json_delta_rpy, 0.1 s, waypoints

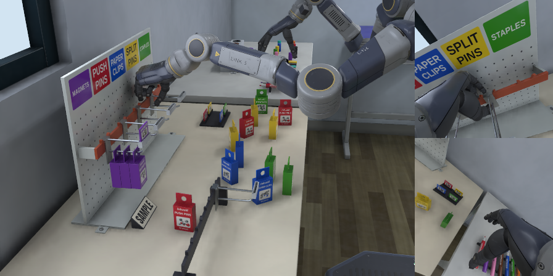R 461 -323 983, 0 0 -100, 100 0 0, 96, tips 15 -12 123, 21 106 124, 4 106 125, -13 107 122, -28 104 102. L 764 195 981, 30 -24 -93, -96 -9 -28, 17, tips 15 -23 124, 16 -67 125, 7 -42 71, -10 -41 62, -22 -40 58. Base. Camera 335 1330 1388, 21 -89 -40, -98 -22 -3

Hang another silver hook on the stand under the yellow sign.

{"right": {"position": {"x": -0.1, "y": 0.1, "z": 0.0}, "rotation": {"roll": 0.0, "pitch": -0.1, "yaw": 0.0}}, "left": {"position": {"x": -2.7, "y": 5.5, "z": 17.3}, "rotation": {"roll": 0.3, "pitch": -0.3, "yaw": 0.2}, "thumb": {"thumb_x": 0.0, "thumb_y": -0.9, "thumb_z": 0.6}, "index": {"index_x": 0.1, "index_y": 0.3, "index_z": 1.0}, "middle": {"middle_x": -1.0, "middle_y": -1.1, "middle_z": 2.4}, "ring": {"ring_x": 0.0, "ring_y": 0.0, "ring_z": 1.9}, "little": {"little_x": 0.3, "little_y": 0.2, "little_z": 1.2}}, "base": {"forward": 0.0, "left": -0.3, "turn_left": 0.0}}
